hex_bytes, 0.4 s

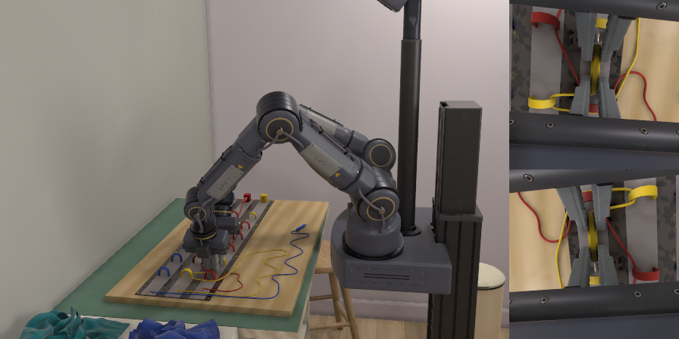R -123 632 1478, -9 93 -36, -97 0 23, 10. L -133 633 1434, 8 92 37, 98 0 -22, 10. Base. Camera 1478, -1 25 97, 100 3 0

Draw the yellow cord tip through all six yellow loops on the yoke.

8008008008087FD807A58800800800800800800FE4800800800
